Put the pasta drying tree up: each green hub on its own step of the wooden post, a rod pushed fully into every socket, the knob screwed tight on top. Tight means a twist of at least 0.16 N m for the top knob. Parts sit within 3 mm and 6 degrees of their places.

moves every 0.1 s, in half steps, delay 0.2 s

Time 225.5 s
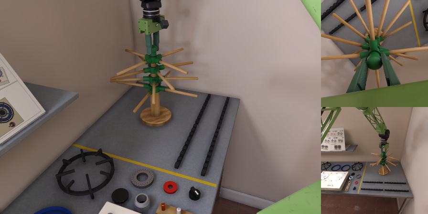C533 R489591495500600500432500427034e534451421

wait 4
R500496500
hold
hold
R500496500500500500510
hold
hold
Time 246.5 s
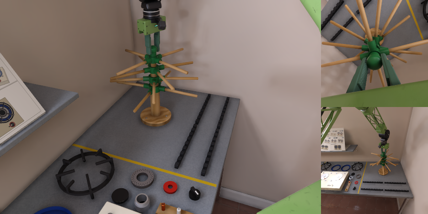C533 R489592495500600500429500430034e534451421

hold
hold
R500500500500494500500
R500500500500472500500
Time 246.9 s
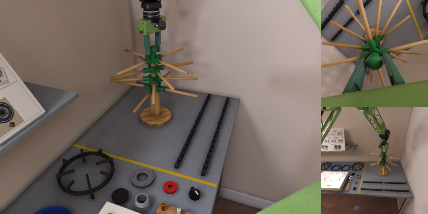C533 R489592495500600500429500430044e534451421

R500500500500450500500
R500500500500434500500
R500500500500424500500
R500500500500422500500
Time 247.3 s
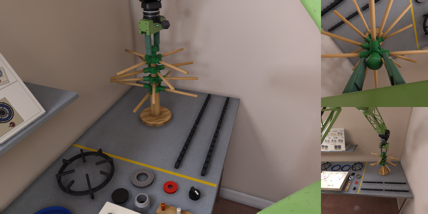C533 R489592495500600500457500410044e534451421

R500500500500422500500
R500500500500422500500
R500500500500424500500
R500500500500424500500
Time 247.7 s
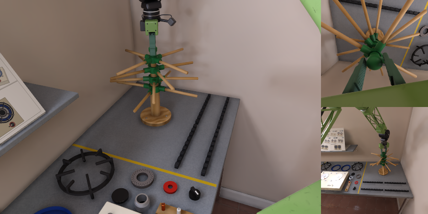C533 R489592495500600500517500401044e534451421

R500500500500422500500
R500500500500422500500
R500500500500422500500
R500500500500422500500
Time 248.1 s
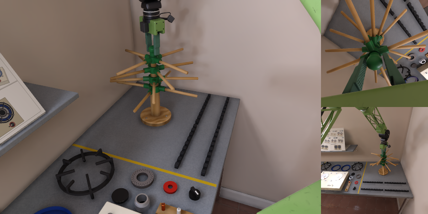C533 R489592495500600500570500428044e534451421

R500500500500422500500
R500500500500424500500
R500500500500424500500
R500500500500424500500
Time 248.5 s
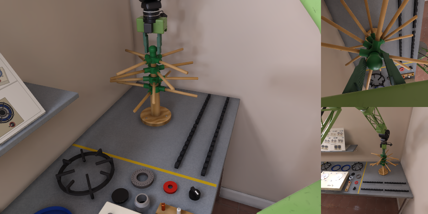C533 R489592495500600500598500480044e534451421

R500500500500432500500
R500500500500444500500
R500500500500468500500
hold
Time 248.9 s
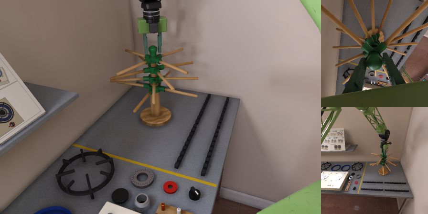C533 R489592495500600500595500532044e534451421

hold
R500500500500500500460
R500500500500500500460
R500500500500502500460
R500500500500502500463
